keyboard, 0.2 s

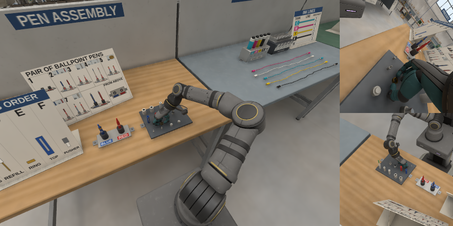R -44 607 469, 0 100 0, -94 0 -34, 12, tips 14 22 90, 14 57 91, 6 37 62. Base. Camera 614, 0 74 67, 100 0 0

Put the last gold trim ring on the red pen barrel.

> x6
